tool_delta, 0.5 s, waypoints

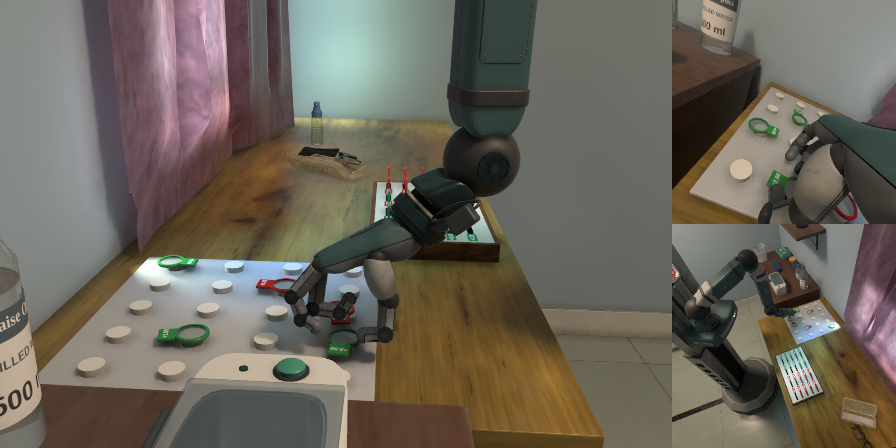R 3 328 573, -15 95 -29, -97 -8 23, 21, tips 17 22 106, 17 72 107, 7 44 74. Base. Camera 354, 0 33 94, 100 0 0

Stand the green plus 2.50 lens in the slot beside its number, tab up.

R510503469500500500501t500500500i500500500m500500500
